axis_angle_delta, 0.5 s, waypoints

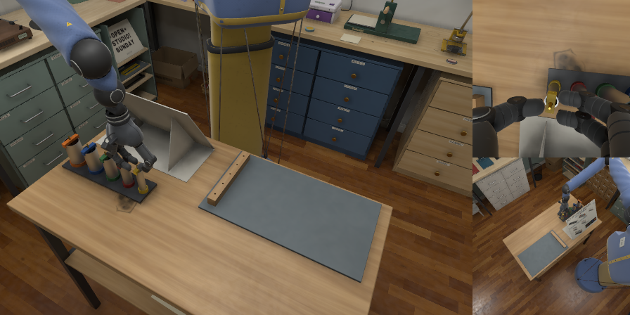R 563 -550 124, 7 7 -100, -66 -74 -10, 17, tips 0 -21 158, 15 19 160, -15 18 160. Base. Camera 1317 -474 853, -68 22 -70, 28 96 3

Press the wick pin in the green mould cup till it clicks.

position: -3.2 -2.9 4.3; rotation: -0.07 0.13 -0.99 11.8; index: 0.0 0.1 0.0; middle: 0.0 0.1 0.0
base: 0.0 0.0 0.0
